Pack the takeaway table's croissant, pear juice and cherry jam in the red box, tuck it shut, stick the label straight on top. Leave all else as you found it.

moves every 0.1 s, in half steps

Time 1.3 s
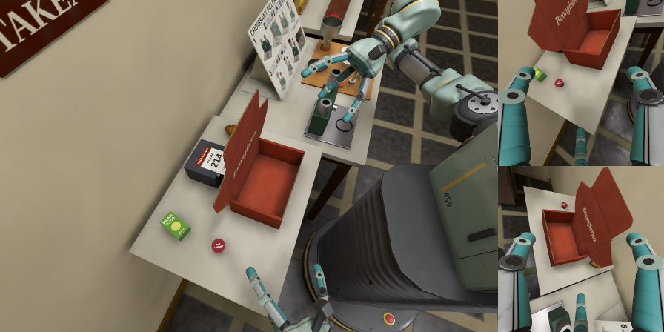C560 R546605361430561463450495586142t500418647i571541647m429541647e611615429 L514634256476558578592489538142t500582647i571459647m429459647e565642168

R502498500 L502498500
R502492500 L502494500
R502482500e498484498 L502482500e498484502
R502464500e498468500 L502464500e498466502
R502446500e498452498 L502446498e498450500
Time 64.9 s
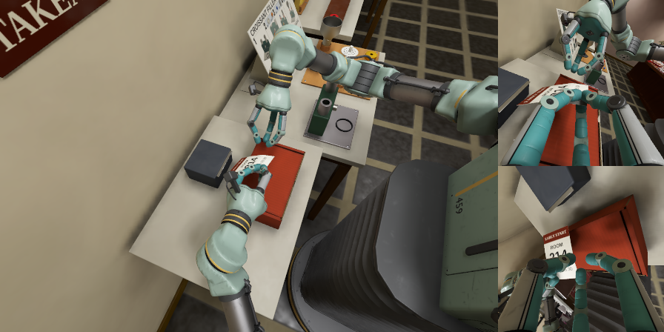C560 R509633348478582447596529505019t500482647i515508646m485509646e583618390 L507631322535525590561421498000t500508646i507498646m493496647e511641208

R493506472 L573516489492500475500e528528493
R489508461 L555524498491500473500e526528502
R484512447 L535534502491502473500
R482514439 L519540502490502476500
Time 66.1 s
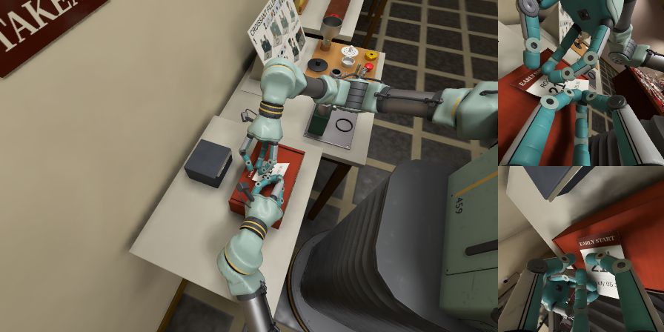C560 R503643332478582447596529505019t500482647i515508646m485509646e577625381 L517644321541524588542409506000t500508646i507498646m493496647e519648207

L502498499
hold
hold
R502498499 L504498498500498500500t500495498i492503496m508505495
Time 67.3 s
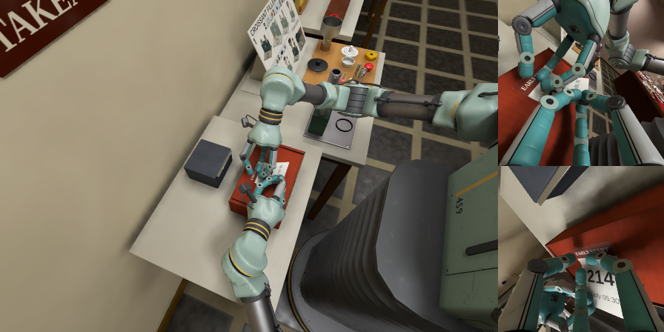C560 R503649332478582447596529505019t500482647i515508646m485509646e578629380 L518644321538525589542409507000t500508647i507498647m493496648e520649206

R502506499
R502504499
Ri502502501
Ri503502502
Ri504503502
Ri505503503
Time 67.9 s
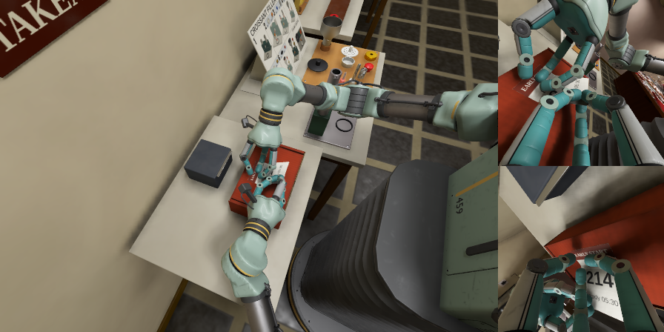C560 R503649332478582447596529505018t500482647i513508645m485509646e578629380 L518644321538525589542409507000t500508647i507498647m493496648e520649206

Lt500498499i496501498m504503497
Ri506503503 Lt500499499i499500499m502501499
Ri507504503 Lt500501500i501500500m499500500
Lt500502500i502499500m498499500
Ri508504503 Lt500504500i503498500m497498500
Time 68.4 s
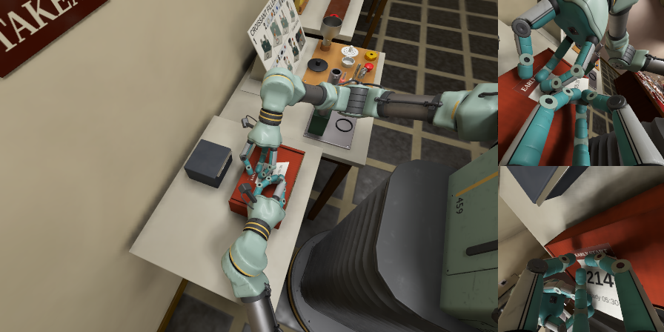C560 R503649332478582447596529505018t500482647i513508645m485509646e578629380 L518644321538525589542409507003t500509647i509497647m492495648e520649206

Lt500505500i504498500m496498500
Ri509505504 Lt500508500i507495500m491495499
Lt500506500i505495500m492495498
Ri509505504 Lm493496498
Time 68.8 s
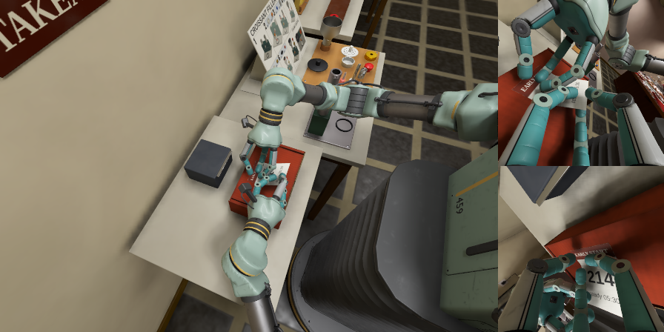C560 R503649332478582447596529505018t500482647i513508646m485509646e578629380 L518644321538524589542409507018t500517647i515493647m485490647e520649206

Ri510505504
Ri510505504 Lm498500499
Ri511505504 Lm499502500
Ri511506504 Lm500503500
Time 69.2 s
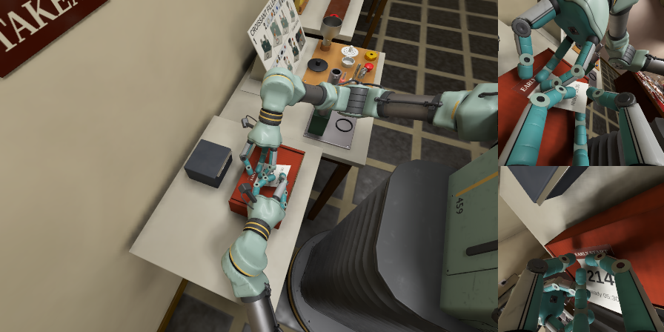C560 R503649332478582447596529505018t500482647i513508646m485509646e578629379 L518644321538524589542410507023t500518646i516491647m481488646e520649206

L505498497m501503500
Ri512506504 L507498496m501503500
L514498493m501503500
Ri513506504 L519498488m502501501
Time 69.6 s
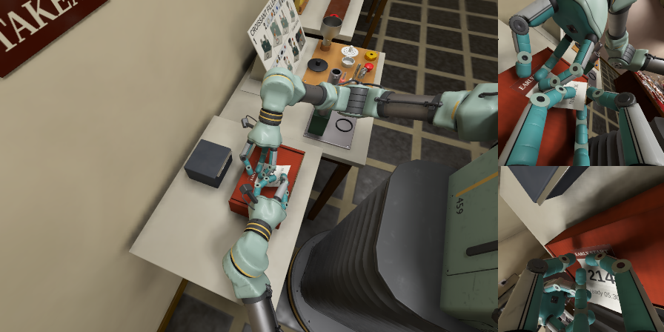C560 R503649332478582447596529505019t500482647i514508646m485509646e578629379 L519644321538524589542409507021t500518646i516491647m482491646e521649205

L520498478
L519496468
L507494452
Ri513507504 L493490438
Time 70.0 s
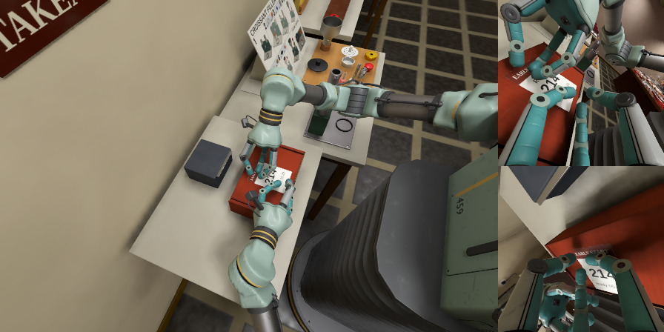C560 R503649332478582447596529505019t500482647i514508646m485509646e578629379 L521643316538524589542410507020t500518646i516491647m484491647e522649200

L476486422
Ri514507505 L465480415
L460470408
L459466411e501464436
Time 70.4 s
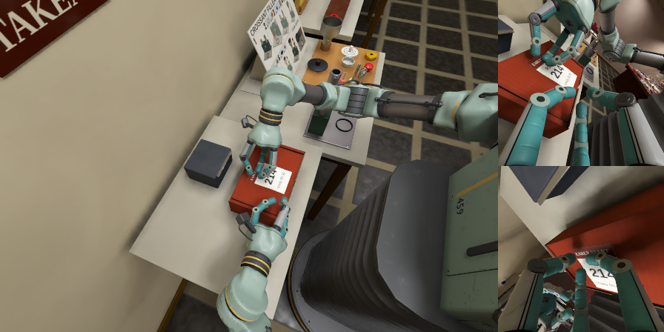C560 R503649332478582447596529505019t500482647i515509646m485509646e578629379 L516641301538525589542410507020t500518646i516491647m484491647e523644187

L465468428
L474476450
L487486475
L495492489
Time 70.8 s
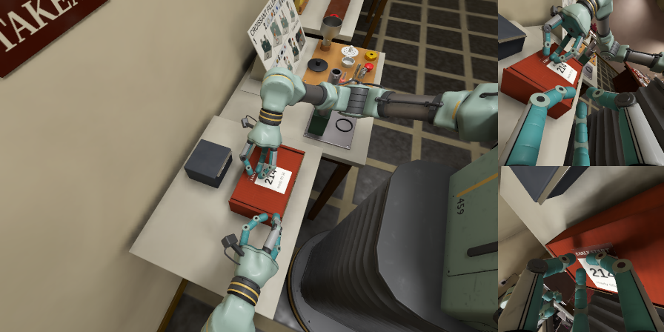C560 R503649332478582447596529505019t500482647i515509647m485509646e578629379 L510636290538524589542410507020t500518646i516491647m484491647e523639180

Ri514507504
hold
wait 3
L502500504
Ri515507505
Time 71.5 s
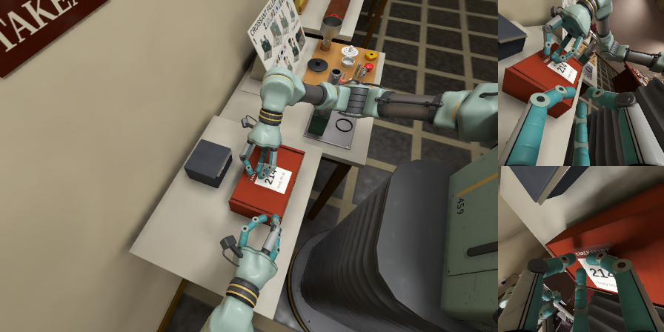C560 R503649332478582447596529505019t500482647i515509646m485509646e578629379 L510636290538524589542409507020t500518646i516491647m484491647e523639180

hold
hold
R504500503 Lt500504500i503498500m497498500
R505494502 Lt500512500i511494500m490493500
R511486499 Lt500520500i517490500m483490500
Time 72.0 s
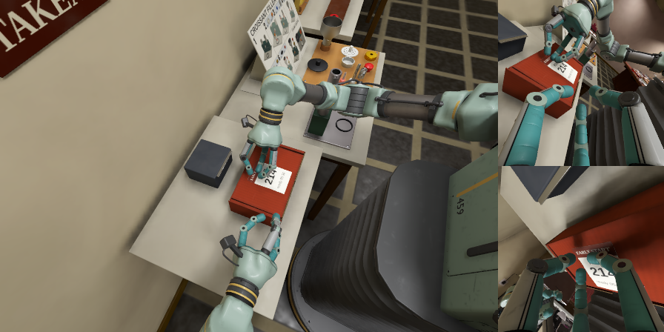C560 R503648332478582447596529505021t500482647i518510648m485509646e578629380 L510636290538524589542409507034t500526647i522488647m479488647e523639180

R521480494 Lt500520500i518489500m482489500
R537486488
R547496482i505504501
R542510485i500501499
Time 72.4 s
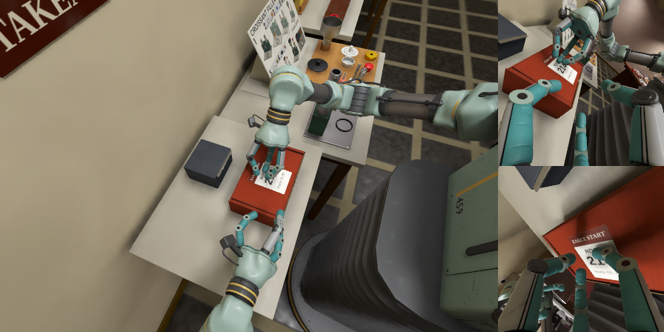C560 R509646330478582447596529505027t500482647i526513650m485509646e581629381 L510636291538524589542409507069t500543647i536479647m464479647e523639180

R527518491i497501499
R513520495i496500499
R505520497i497502500
Ri499503501
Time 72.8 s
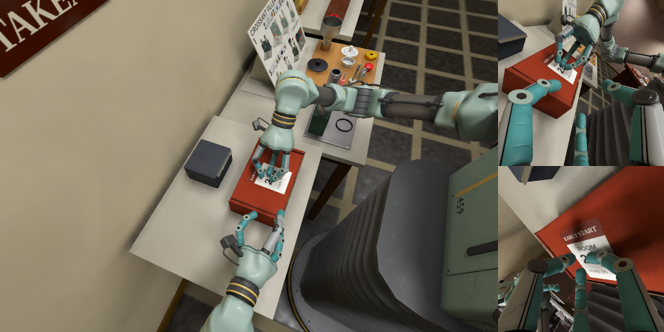C560 R511649329478582447596529505020t500482647i516508646m485509646e584631381 L510636291538525589542409507070t500543647i537478647m463478647e523639180

Ri501504502
R503498496
R504488495i504505503
R513480491 L503496501
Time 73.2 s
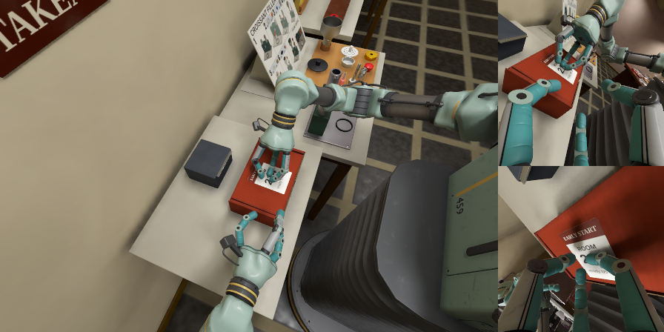C560 R511649329478582447596529505020t500482647i516510647m485509646e584631381 L510636291538524589542409507070t500543647i537478647m463478647e523639180

R525476487i504505502e502502499
R539482484i501500500e513512500
R549496482i498497499
R542510485
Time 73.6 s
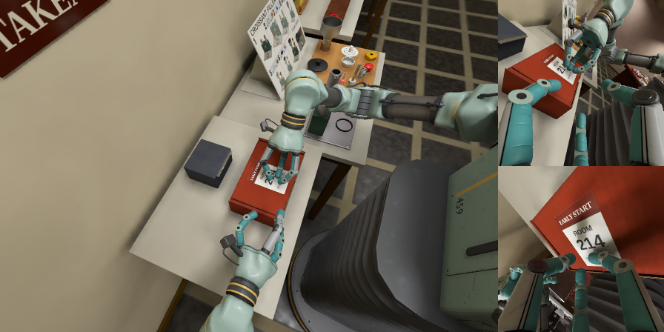C560 R518647326478582447596529505021t500482647i517511648m485509646e586633382 L510636291538524589542409507070t500543647i537478647m463478647e523639180

R527518491i498498499
R512518496i499499499
R505516497
R504510498
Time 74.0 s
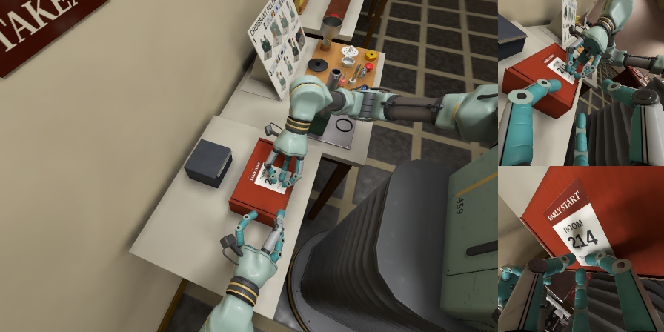C560 R520650325478582447596529505018t500482647i513508645m485509646e589635381 L510636291538524589542409507070t500543647i537478647m463478647e523639180

hold
R502496499i503502502
R502486499i504503502
R502472499i505503502
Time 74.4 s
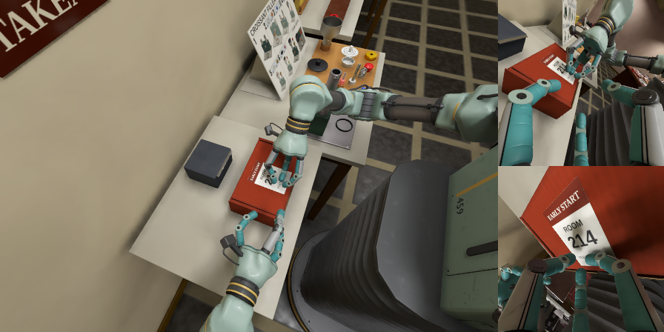C560 R520649325478582447596529505019t500482647i515509646m485509646e589635382 L510636291538524589542409507070t500543647i537478647m463478647e523639180

R502462499
R502462499i501500500
R502468499i499500500
R502480499
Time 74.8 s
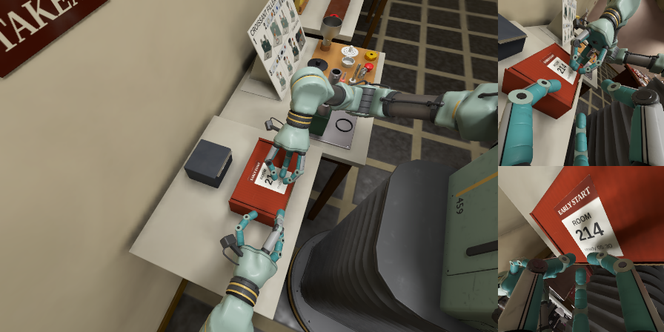C560 R520643325478582447596529505020t500482647i516510647m485509646e586632383 L510636291538524589542409507070t500543647i537478647m463478647e523639180

R503488501
hold
hold
hold
R505490504t500496500i503502500m496502500
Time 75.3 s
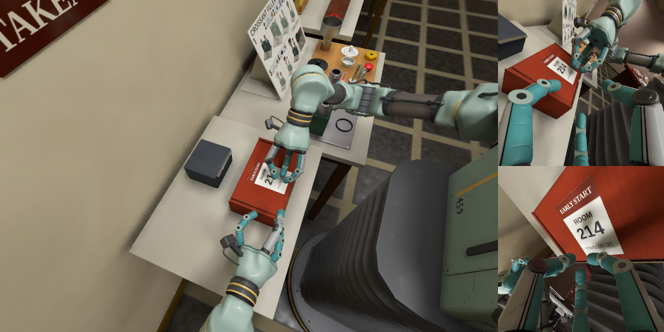C560 R520643325478582447596529505020t500482647i516510647m485509646e586631383 L510636291538524589542409507070t500543647i537478647m463478647e523639180

R508480512t500487500i511506500m489507500
R515462528t500480500i518510500m482510500
R521450545t500480500i518510500m482511500
R529442566e523462540
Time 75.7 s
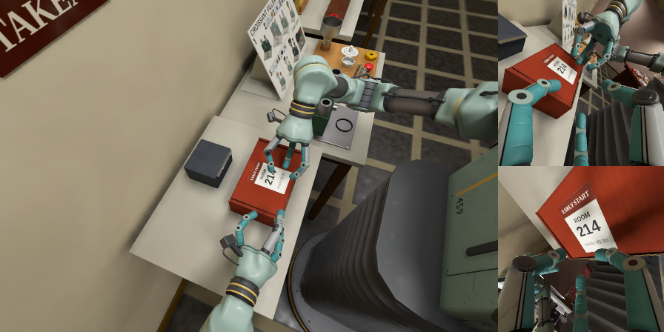C560 R522638329478582447596529505056t500463647i531518647m469518647e587628386 L510636291538524589542409507070t500543647i537478647m463478647e523639180

R535440581e534458545
R540444592e545456549
R543450597
R540458592
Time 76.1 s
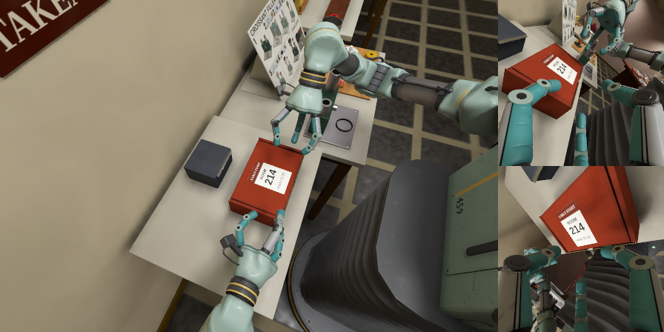C560 R528628344478582447596529505070t500457647i537521647m463522646e595620395 L510636291538524589542409507070t500543647i537478647m463478647e523639180

R537464580
R527470561 L502498499
R520480539
R510490520
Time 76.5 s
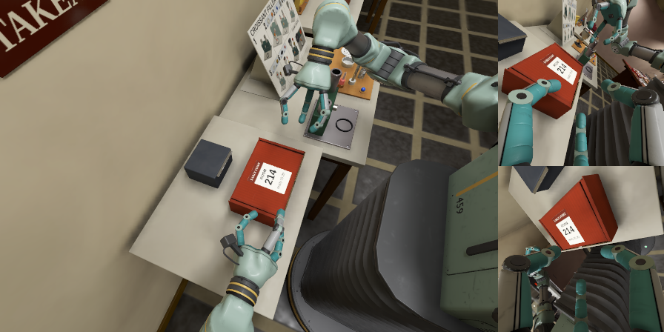C560 R533623357478582447596529505070t500457647i537521647m463522646e602614400 L510636291538525589542410507070t500543647i537478647m463478647e523639180

hold
hold
hold
hold
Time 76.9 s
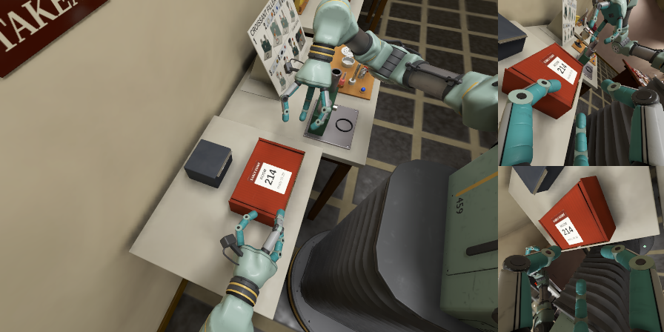C560 R533623357478582447596529505070t500457647i537521647m463522646e603614401 L510636291538525589542409507070t500543647i537478647m463478647e523639180

hold
hold
hold
hold
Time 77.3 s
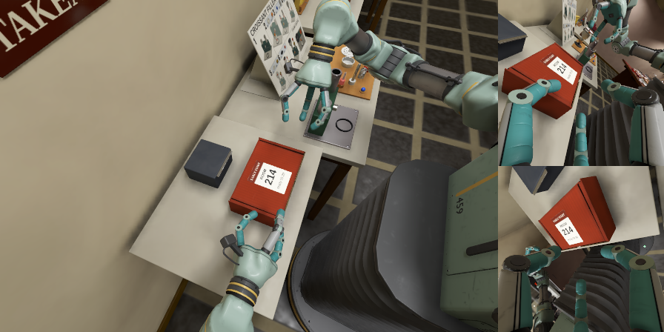C560 R533623358478582447596529505070t500457647i537521647m463522646e603614401 L510636291538525589542409507070t500543647i537478647m463478647e523639180

done
